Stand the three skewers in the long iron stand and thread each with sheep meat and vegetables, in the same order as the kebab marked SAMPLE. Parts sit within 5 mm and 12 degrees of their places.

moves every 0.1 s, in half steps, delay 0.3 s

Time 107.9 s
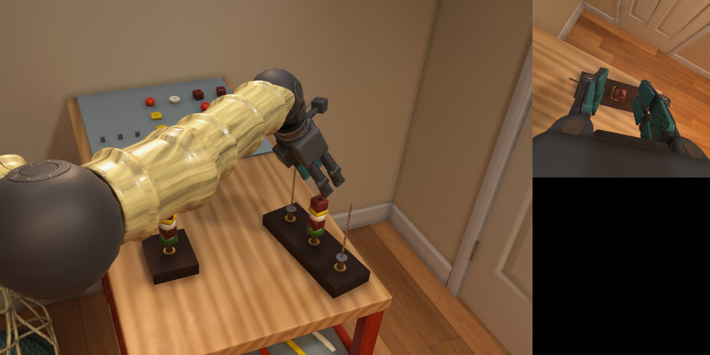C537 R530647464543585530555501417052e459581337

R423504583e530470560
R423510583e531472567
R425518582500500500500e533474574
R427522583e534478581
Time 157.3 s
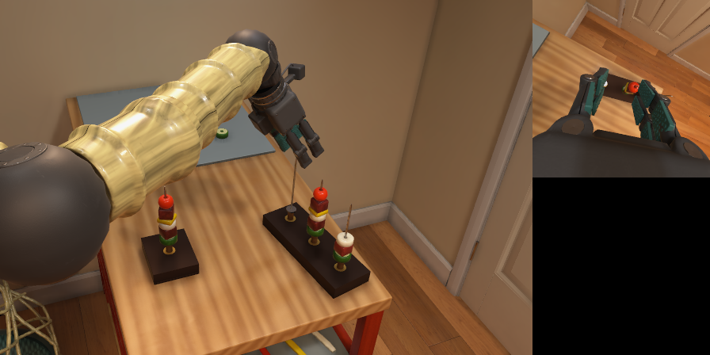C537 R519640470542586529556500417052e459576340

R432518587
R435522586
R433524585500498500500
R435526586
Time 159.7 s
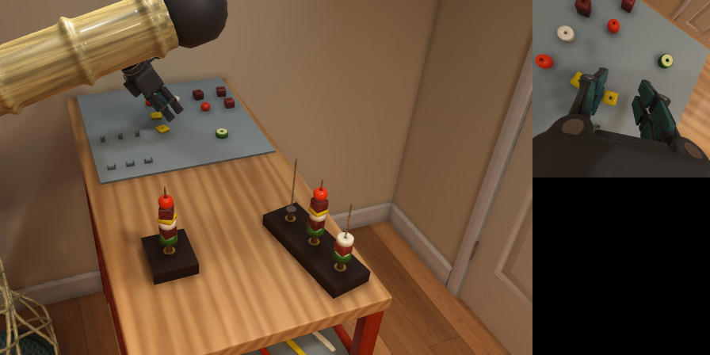C537 R442683573541586530560499420052e474579463

hold
hold
hold
hold
R501500498
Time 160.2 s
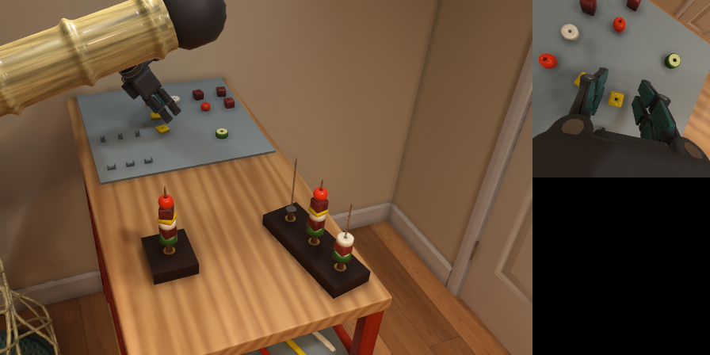C537 R442684573541586531560500420052e474580464

R502500496
hold
hold
hold
R499514502
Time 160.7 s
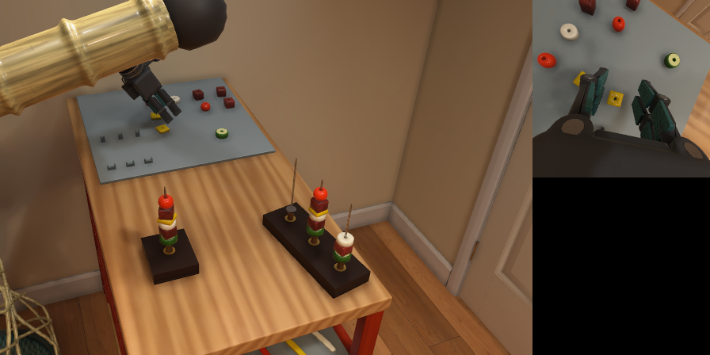C537 R442684573541586531560500420052e474580463

R499528502
R499536502
R499534502
R498526499
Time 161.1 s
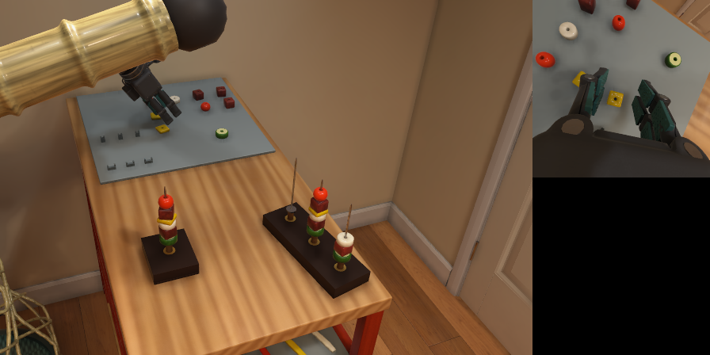C537 R442687573541586531560500420052e474582464

R498516499
R500508500
R500502500
hold
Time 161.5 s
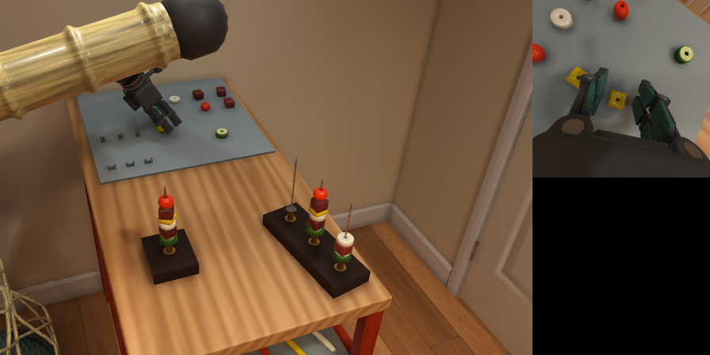C537 R442693573541586531560500420052e475585466

R500498500500500500475
hold
R500500500
hold
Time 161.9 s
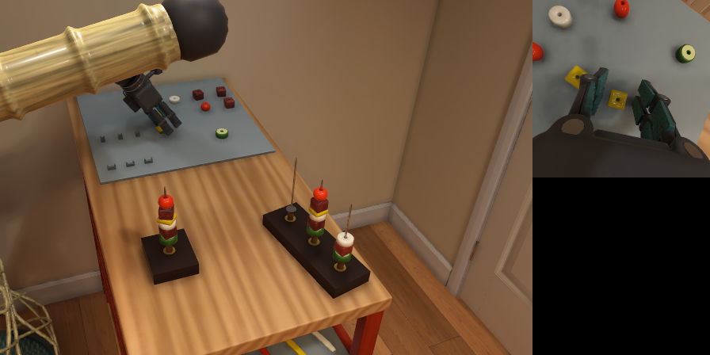C537 R442693573541586531560500420044e475586466

R500500500500500500496
hold
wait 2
R501480498
R506460491
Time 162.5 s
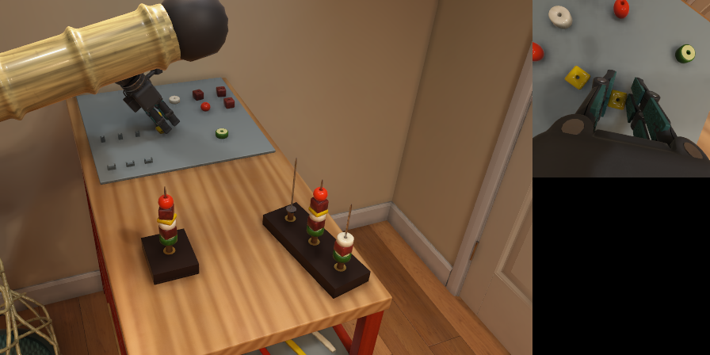C537 R442693573541586531560500420029e475586466

R523444470
R543438448500502500500
R558436433
R559442429
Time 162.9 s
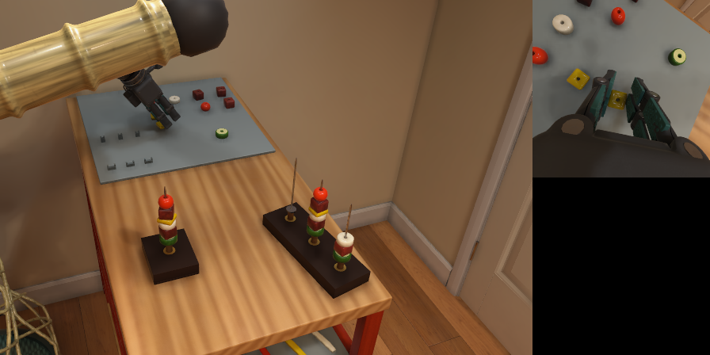C537 R445684569542585531560500420029e475580461

R560448427
R563452426
R564454422500502500500
R565456421e504482389
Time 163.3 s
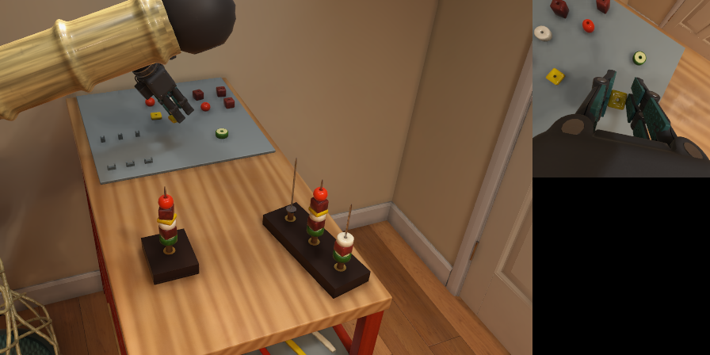C537 R457674555542585531560500420029e479571440

R565456421
R564460422497502501500
R566460423
R566462423500502500500
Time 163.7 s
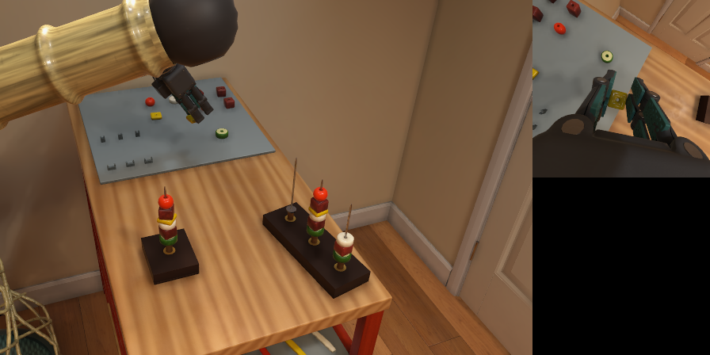C537 R471664538542585531559500420029e480566415

R565462421500502500500
R566464419e481504397
R567464421498502499500
R567466421
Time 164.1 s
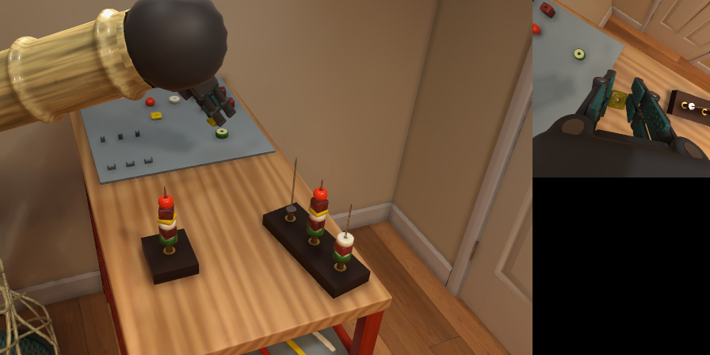C537 R487654519542586530558500419029e477564392

R567468421500502500500
R566470419500502500500
R567470420
R567472420e472522421
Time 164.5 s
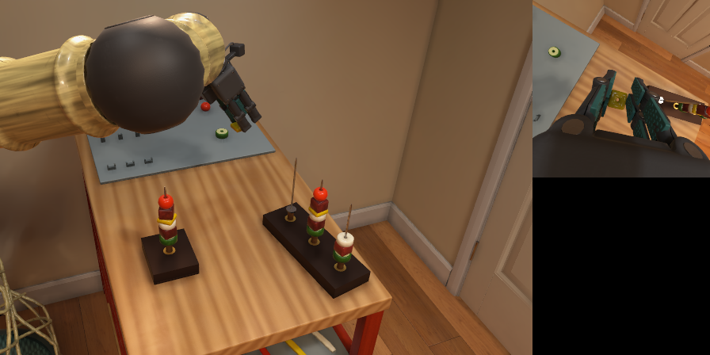C537 R499648504542586530558500418029e472565371

R567474420498502499500e472526426
R568478418
R568480418500502500500
R570480418
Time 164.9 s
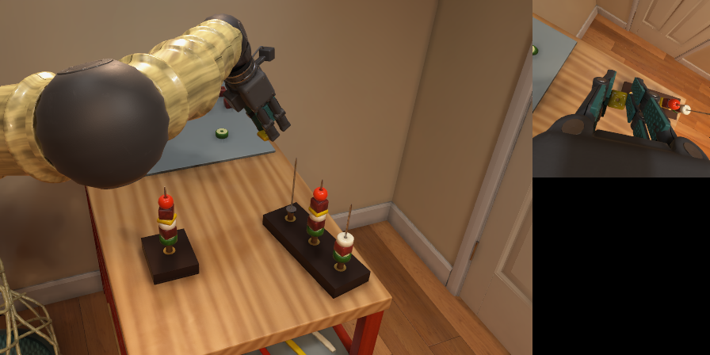C537 R514642486542586529557500418029e466570353

R570484418
R568492418498502499500
R568498418
R567506420
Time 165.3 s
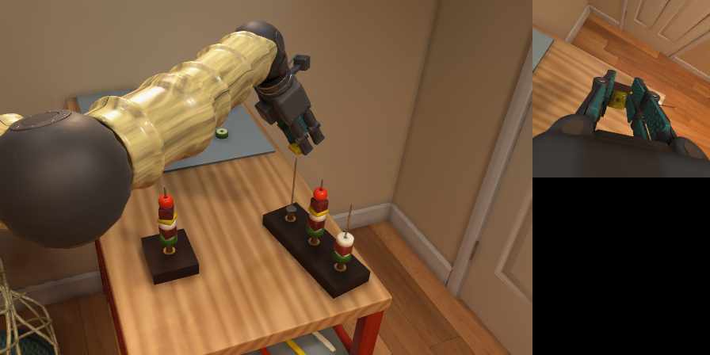C537 R529638468542586529557501418029e459575341

R563520426501502498500
R554532438
R534534458498502499500e497528486
R517526479498502499500e500518494
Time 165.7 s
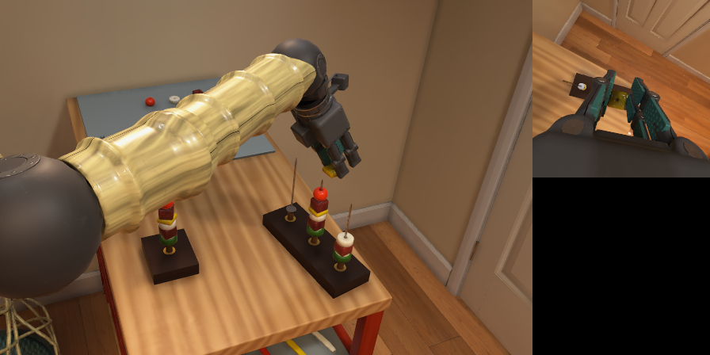C537 R544640451542586529556500417029e455581333

R506514491
hold
hold
hold
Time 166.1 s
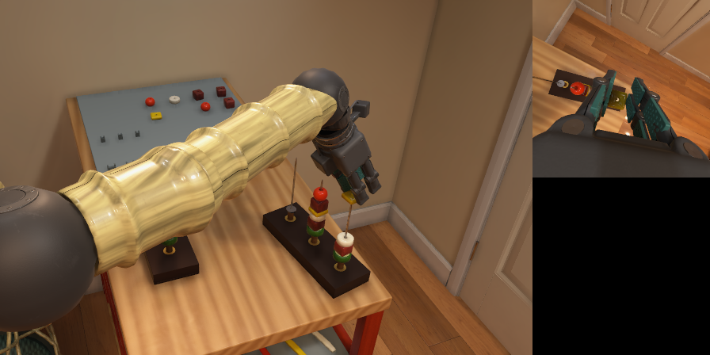C537 R549646444543586528555500417029e455584330

hold
hold
R498498504
R498498506
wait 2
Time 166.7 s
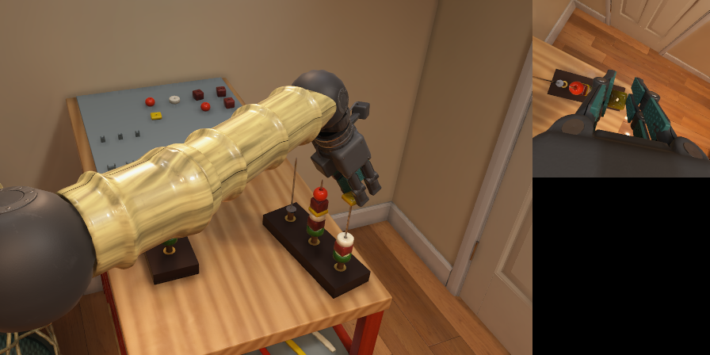C537 R549646445543586528555500417029e455584331

hold
R500508500
R501516498
R500524500
R500532500
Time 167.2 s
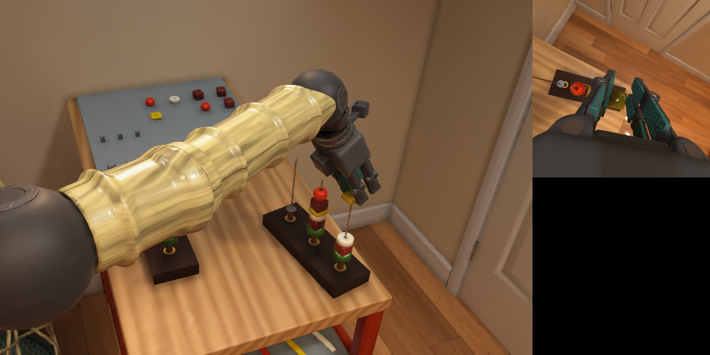C537 R549646445543586528555500417029e455584331

R499552502
R499570502
R499570502
R500556500
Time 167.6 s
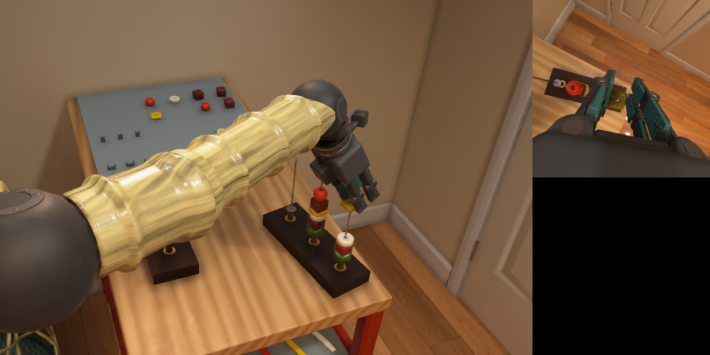C537 R549654445543586528555500417029e456586331

R498538499
R497522501
R497508501
hold
